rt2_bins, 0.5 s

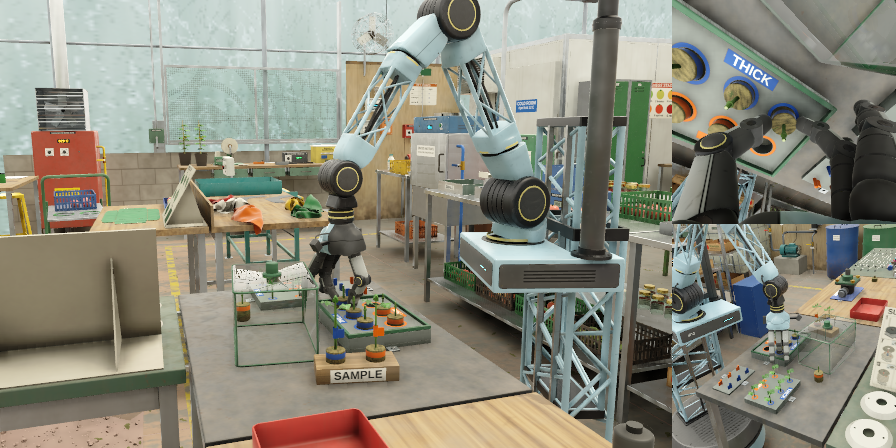R 518 199 62, -2 -1 -100, 73 -69 -1, 30, tips 0 -28 176, 30 99 175, 0 25 178, -30 95 176. Base. Camera 549 1517 451, -1 -99 -16, -100 1 -1

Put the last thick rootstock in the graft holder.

0 128 128 125 128 128 128 229 128 127 128 128 128 128 128 130 128 128 128 128 128 128 128
